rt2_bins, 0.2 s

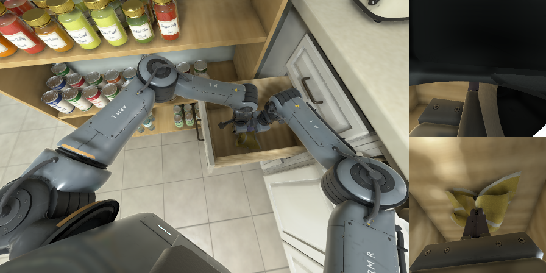R 590 -19 516, -6 20 -98, -74 -66 -9, 3. L 547 33 512, 6 -9 -99, -79 -61 1, 2. Base. Head 31 69. Camera 208 29 1184, 31 19 -93, 52 -85 0

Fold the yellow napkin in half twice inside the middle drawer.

0 128 129 142 128 128 128 255 127 130 142 130 127 129 255 128 128 128 128 128
